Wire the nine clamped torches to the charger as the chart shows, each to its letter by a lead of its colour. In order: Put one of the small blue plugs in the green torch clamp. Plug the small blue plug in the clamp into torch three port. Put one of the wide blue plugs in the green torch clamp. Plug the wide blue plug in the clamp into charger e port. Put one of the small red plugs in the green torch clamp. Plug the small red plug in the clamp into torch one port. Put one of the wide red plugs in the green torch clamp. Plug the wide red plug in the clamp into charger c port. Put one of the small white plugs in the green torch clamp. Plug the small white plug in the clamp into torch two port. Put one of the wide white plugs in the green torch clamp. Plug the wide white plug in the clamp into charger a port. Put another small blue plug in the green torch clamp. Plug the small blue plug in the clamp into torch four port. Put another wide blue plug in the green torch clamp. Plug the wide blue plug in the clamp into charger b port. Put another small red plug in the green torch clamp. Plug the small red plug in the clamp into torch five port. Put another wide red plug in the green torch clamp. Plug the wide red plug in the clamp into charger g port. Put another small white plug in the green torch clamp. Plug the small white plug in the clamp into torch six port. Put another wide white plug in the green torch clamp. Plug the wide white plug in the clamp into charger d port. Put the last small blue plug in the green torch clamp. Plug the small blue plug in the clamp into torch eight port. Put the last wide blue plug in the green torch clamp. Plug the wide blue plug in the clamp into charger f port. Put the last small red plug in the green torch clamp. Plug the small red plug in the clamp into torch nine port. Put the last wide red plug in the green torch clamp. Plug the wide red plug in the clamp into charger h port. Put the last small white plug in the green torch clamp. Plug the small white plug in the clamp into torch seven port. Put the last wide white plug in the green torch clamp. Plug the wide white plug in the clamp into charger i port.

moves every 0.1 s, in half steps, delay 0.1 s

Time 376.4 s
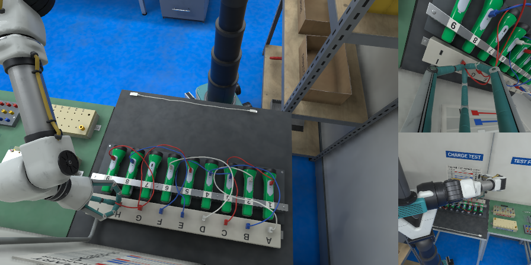C565 R435673270527596497595473485001t500494699i507504700m495503700e412564358

R509512507502500526500t500508497i486492494m513492494
R506516506501500520500i485491494m514491494
R504520506
R500524506t500508497
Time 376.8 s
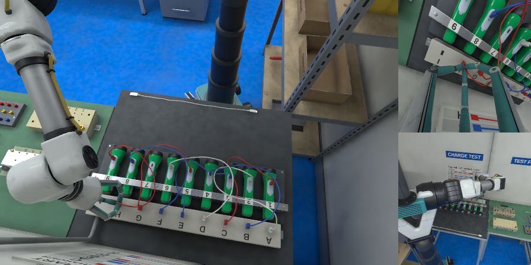C565 R435674270516599498598484485000t500494698i507504700m495504699e413565357

R498526506502500504500
R498524506
hold
hold
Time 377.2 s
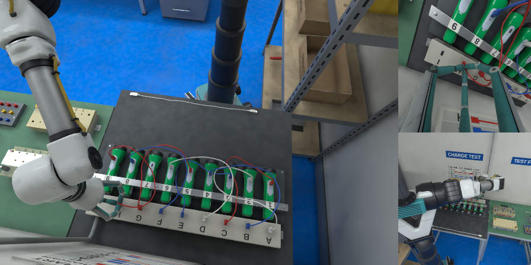C565 R435675270514599498598486485000t500494698i507504700m495503699e414566356

R500506506
R500498504t500507498i487492495m512492495
R500496504t500503498i491495496m508495496
Rt500497500i500500498m499500499
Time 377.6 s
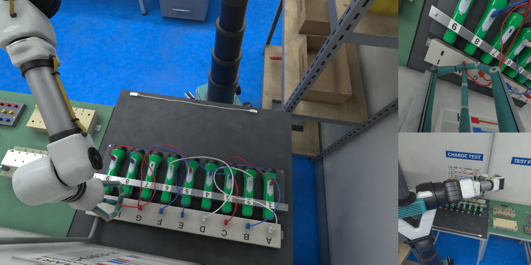C565 R435675270514599499598486485001t500494699i507504700m495503699e414566356

Rt500492501i505503500m494504500
Rt500492501i506504500m493505500
Ri505503501m494504501
R502490506i503502500
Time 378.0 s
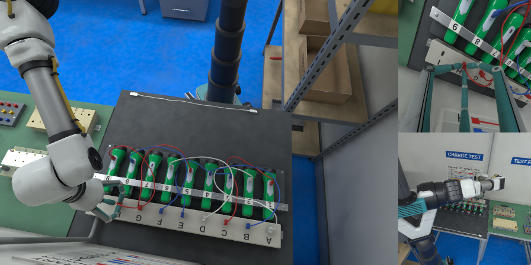C565 R435675270514599499598486485015t500486699i512507699m488507699e414565356

R498468506496500498500t500499500i502501500m498501500
R497440508492500495500t500498500i502501500m498501500
R495416514485500491500
R502408522481502487500
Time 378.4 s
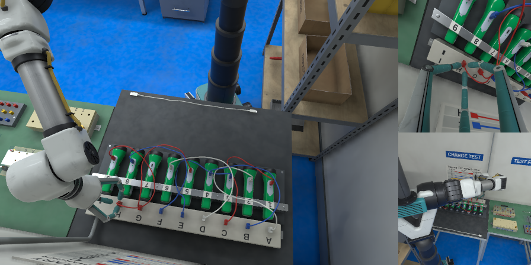C565 R434669271515599495598484485021t500483699i514508700m485509699e410561360

R521418537483506485500
R544438553487510483500
R571462571495514482500
R590482583503518482500
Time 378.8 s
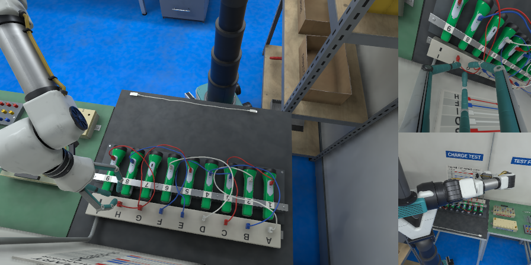C565 R438658275522597487596476484021t500483699i515509700m485509699e403553367

R605496594509520483500
R612504598513522483500
R616508602513522483500
R616510602513522483500
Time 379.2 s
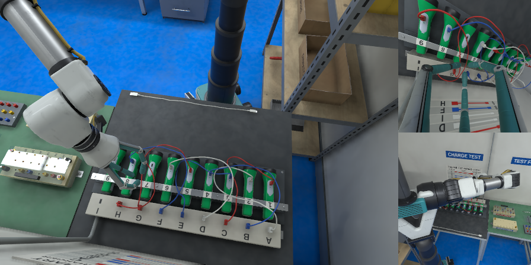C565 R457658291529595488590468471021t500483699i515509700m485509699e399547374

R616512602513522481500
R616512602515522481500
R618514601515522481500
R616518602517522481500
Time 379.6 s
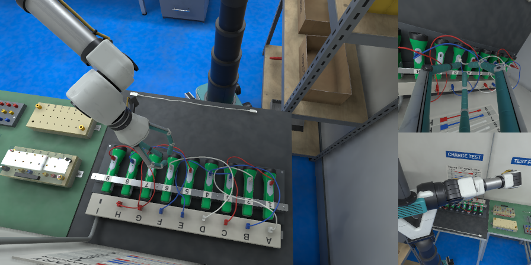C565 R473660304536593490584463459021t500483699i515509700m485509699e398546375

R616520602517524481500
R616524602516526479500
R616526602516526479500
R616528602516528479500
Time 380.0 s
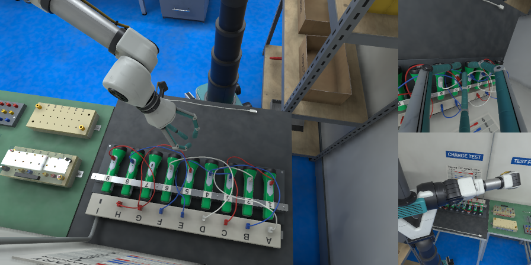C565 R491663319544590493573460445021t500483699i515509700m485509699e399548375

R616528602516528479500
R614528602516528479500
R616528604516528477500e517560485
R616528606516528477500e521574488
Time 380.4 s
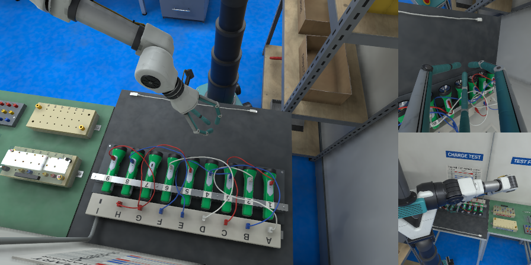C565 R509668334552585493560458432021t500483699i515509700m485509699e401556372

R616528604516528477500
R616530604518528477500
R612530602518526477500
R607532594516526479500
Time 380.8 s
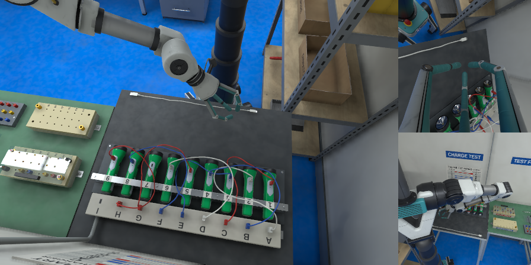C565 R528672350561579492544458420021t500483699i515509700m485509700e405570371

R594540583515526481500
R581550568515524481500
R560564548513522483500
R542570529511520485500
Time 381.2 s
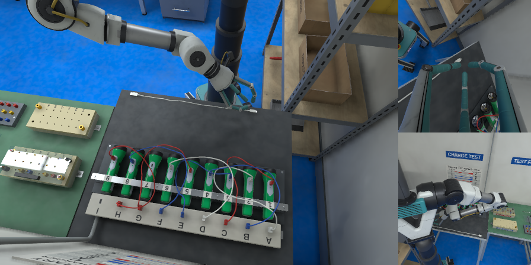C565 R543678362568573490528462412021t500483699i515509700m485509700e410589376

R523556514
R513532507
hold
hold
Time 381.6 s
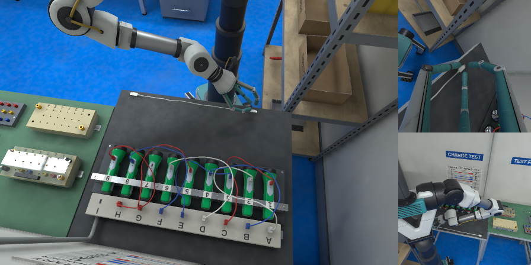C565 R547686364571570488520464409021t500483699i515509700m485509700e414600384

hold
hold
R500498502
hold
R500500500
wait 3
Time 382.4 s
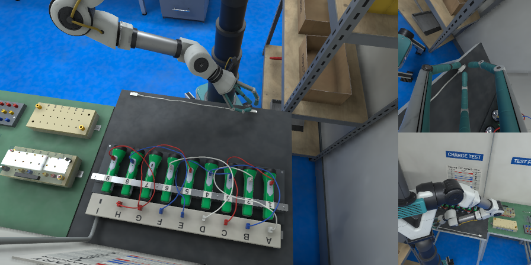C565 R547687364571570488520464409021t500483699i515509700m485509700e414601384

hold
R510512493500498498500
R517524487500496498500
R517530487
R511526491
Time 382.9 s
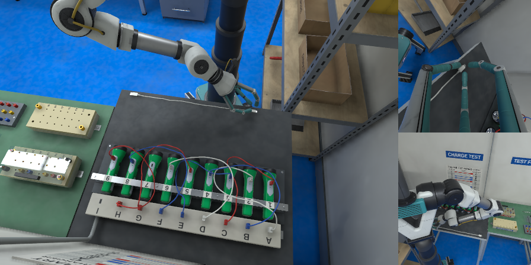C565 R548688363571569488520464409021t500483699i515509700m485509700e415601384

R504522498
R502518502
R500512502
hold
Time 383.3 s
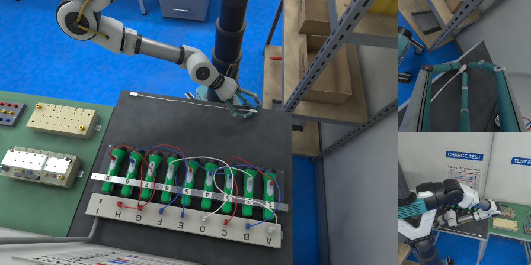C565 R549692362572569489521464409021t500484699i515509700m485509699e417604383

R500510500500500502500t500500501i498499500m502498500
Rt500502501i496497500m503496500
Rt500502501i496497500m503496500
Rt500502501i496497500m503497500
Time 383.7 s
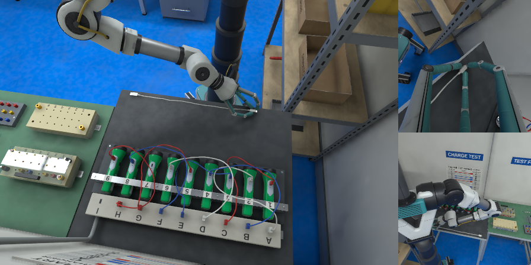C565 R549692363572569490521464409016t500486698i513507700m488509699e417604383

Rt500499501i495498500m499499500
Rt500498501i495498500m499499500
Ri495498500
Ri496497500
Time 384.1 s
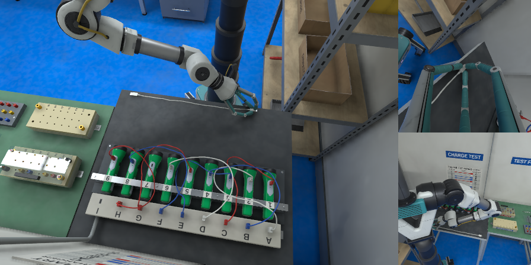C565 R549692363572569490521465409010t500488699i507504700m489508699e417604383

Rt500501500i498498499m503497499
Rt500505499i494496497m508494497
R502506494i494497497
R502498494t500505499
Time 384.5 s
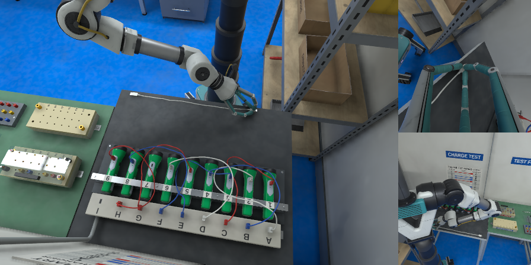C565 R549693363572569490521465409005t500488698i503501698m490507699e417604383

R500488494498504502500m507494497
R495476490498514502500
R487466489498528500500i498499499m506495498e480502548
R475468482500540500500t500503499i500499500m504496498e475508570
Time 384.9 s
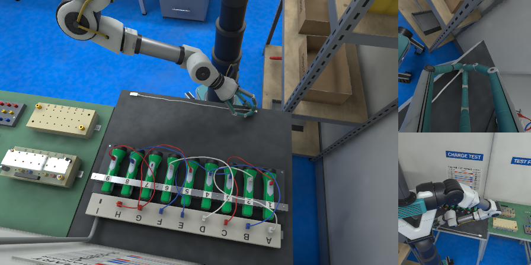C565 R549692362571569488520464409003t500488699i501500698m491507699e417603384

R466472472500548500500m504495498e476512584
R457480461500552500500e481514590
R453484457498554500500t500504499e487516591
R448488454498554500500e493516591
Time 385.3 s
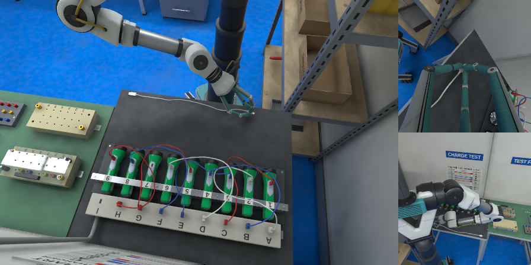C565 R544687357567570473499465406004t500488699i502500698m491507699e414605395

R448488454498554500500e501520588
R448490452498556500500t500505498i498499499m505494498e506522582
R450490452498556500500i499499499m504494498e514526577
R450490450498556500500i498499499
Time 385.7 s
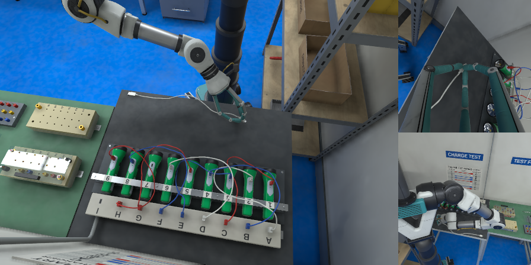C565 R535686348556570455472465411004t500488699i502500698m491507699e413608408

R450492450498554500500t500504499i500499500
R450496448500554500500
R448500448500554502500
R448502444500556502500m504495498e545540545
